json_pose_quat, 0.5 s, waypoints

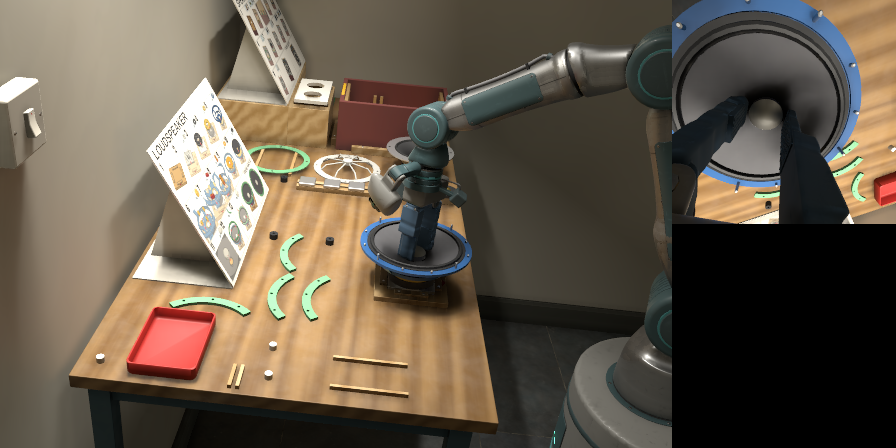R 514 20 84, 2 11 -99, 26 96 11, 45. Base. Camera 185 1121 762, 35 -80 -49, -90 -44 8
{"arm": {"position": [0.514, 0.020, 0.084], "rotation": [0.003, 0.129, 0.990, 0.055], "gripper": 0.045}, "base": [0.000, 0.000, 0.000]}

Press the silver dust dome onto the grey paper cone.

{"arm": {"position": [0.514, 0.022, 0.111], "rotation": [0.004, 0.129, 0.990, 0.056]}}
